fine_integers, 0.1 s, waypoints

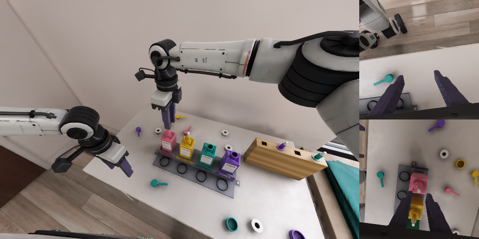R 485 81 229, 0 0 -100, 96 -28 0, 32. L 320 251 128, 0 0 -100, 28 96 0, 72. Base. Camera 151 8 587, 71 7 -70, 10 -100 0
48519,8090,22910,25175,18793,62,3178,32046,25079,12814,4448,31051,-24,7154,0,0,0

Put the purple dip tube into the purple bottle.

48880,6008,24267,25290,18684,41,3178,32068,25056,12822,4450,31043,-15,7154,59,30,5
